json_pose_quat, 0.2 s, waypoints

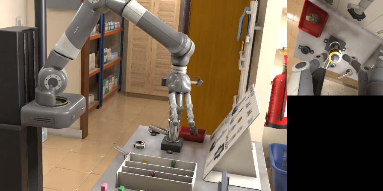R 590 -44 140, 0 0 -100, 31 -95 0, 46, tips 0 -36 175, 30 124 158, 0 34 178, -30 125 157. Camera 648 -1448 604, -13 95 -27, 99 15 6
{"arm": {"position": [0.590, -0.044, 0.140], "rotation": [0.001, 0.987, 0.158, -0.002], "gripper": 0.046, "thumb": [0.000, -0.036, 0.175], "index": [0.030, 0.124, 0.158], "middle": [0.000, 0.034, 0.178], "ring": [-0.030, 0.125, 0.157]}}

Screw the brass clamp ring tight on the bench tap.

{"arm": {"rotation": [0.000, 0.927, 0.376, 0.002], "gripper": 0.047, "ring": [-0.030, 0.124, 0.158]}}
